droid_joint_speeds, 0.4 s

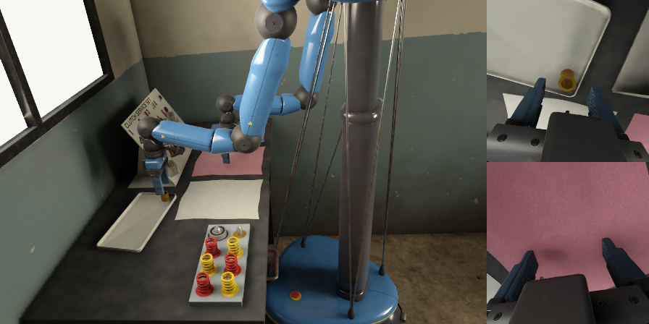R joints -36 4 97 0 -101 36, 390 10 830, 0 0 -100, 0 -100 0, 94. L joints 18 12 92 0 -105 4, 488 345 862, 0 0 -100, 37 -93 0, 62. Torso joints 725. Base. Camera -333 1206 1545, 43 -77 -48, -89 -44 -9

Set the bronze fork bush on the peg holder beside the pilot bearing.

[0.00, 0.00, 0.00, 0.00, 0.00, 0.00, 0.00, 0.00, -0.01, -0.18, 0.00, 0.18, 0.02, 0.50, 0.000, 0.000, 0.000, 0.000]
